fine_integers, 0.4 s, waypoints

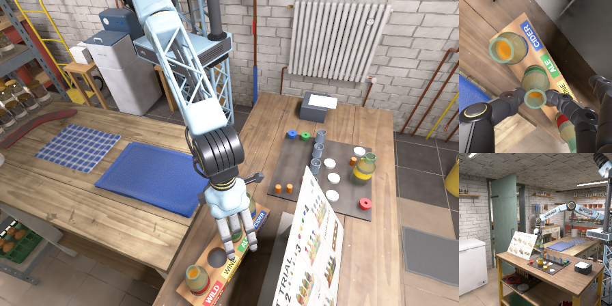R 522 754 141, 0 0 -100, 50 87 0, 27, tips 0 -26 175, 30 94 176, 0 24 177, -30 95 176. Base. Camera 742 1009 776, -47 -48 -74, -65 76 -8
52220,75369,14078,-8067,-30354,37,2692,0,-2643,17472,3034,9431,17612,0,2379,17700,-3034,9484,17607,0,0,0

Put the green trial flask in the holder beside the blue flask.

52218,75364,13108,-8115,-30412,75,1202,0,-951,16887,3034,9517,17631,0,-270,16641,-3034,9490,17602,4,-2,5
